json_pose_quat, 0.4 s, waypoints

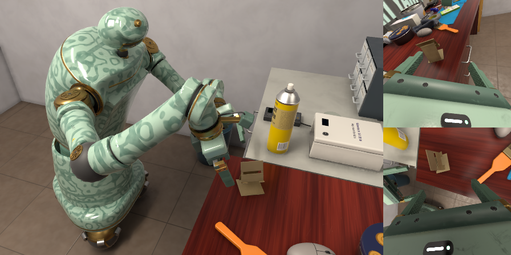R 699 -341 895, 26 28 -92, 43 -89 -15, 110. L 666 -193 819, 41 -84 -36, -85 -21 -48, 110. Camera 797 -871 1390, -26 76 -59, 95 32 0
{"right": {"position": [0.699, -0.341, 0.895], "rotation": [0.112, -0.958, -0.207, -0.162], "gripper": 0.110}, "left": {"position": [0.666, -0.193, 0.819], "rotation": [0.158, 0.559, -0.608, 0.542], "gripper": 0.110}}

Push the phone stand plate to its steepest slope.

{"right": {"position": [0.700, -0.341, 0.895]}, "left": {"position": [0.663, -0.193, 0.820], "rotation": [0.157, 0.553, -0.615, 0.540]}}
